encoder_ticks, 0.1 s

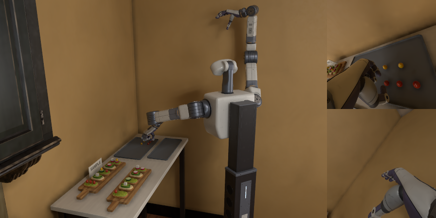R joints 148 19 -29 46 67 -102 11, 376 -179 955, 58 37 -72, 63 36 69, 96, tips 15 -12 123, 21 106 124, 4 106 125, -13 107 122, -28 104 102. L joints 70 32 -90 66 45 -90 118, 649 330 32, 0 0 -100, -21 -98 0, 15, tips 17 -26 106, 17 -68 108, 6 -44 74, -10 -40 66, -21 -39 59. Torso joints 780. Base. Camera -1402 1080 871, 89 -39 -25, -41 -91 -2
3731,2262,1715,2570,2815,887,2169,96,15,-12,123,21,106,124,4,106,125,-13,107,122,-28,104,102,2849,2417,1023,2798,2562,1024,3391,15,17,-26,106,17,-68,108,6,-44,74,-10,-40,66,-21,-39,59,780,0,0,2048

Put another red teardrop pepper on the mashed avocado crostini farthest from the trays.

3732,2262,1715,2570,2815,887,2169,96,15,-12,123,21,106,124,4,106,125,-13,107,122,-28,104,102,2829,2404,1023,2768,2557,1045,3388,15,17,-25,106,17,-68,108,6,-44,74,-10,-41,65,-21,-39,59,780,0,0,2048
